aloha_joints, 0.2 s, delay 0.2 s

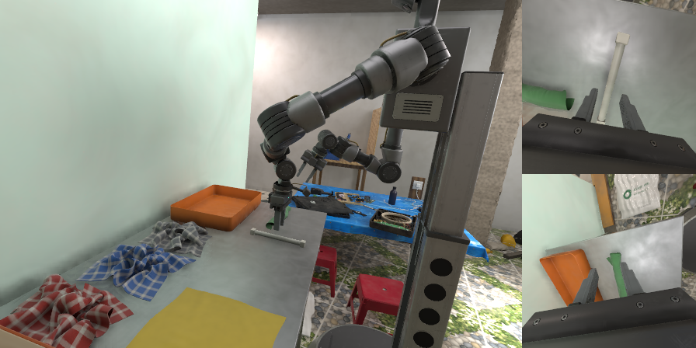R joints -5 5 -11 125 -21 -94 -59, 422 -193 170, 42 0 -91, -91 -4 -42, 40. L joints 57 24 -97 93 -69 -31 154, 412 165 62, 0 -1 -100, 0 100 -1, 40. Torso joints 916. Base. Camera 143 1082 452, 35 -91 -21, -92 -38 8
[0.988, 0.422, -1.685, 1.616, -1.212, -0.541, 2.695, 0.36, -0.095, 0.081, -0.197, 2.179, -0.358, -1.648, -1.038, 0.37, 0.916, 0.000, 0.000, 0.000]

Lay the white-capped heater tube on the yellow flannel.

[0.983, 0.421, -1.686, 1.606, -1.202, -0.543, 2.681, 0.36, -0.094, 0.080, -0.197, 2.178, -0.358, -1.649, -1.039, 0.37, 0.916, 0.000, 0.000, 0.000]
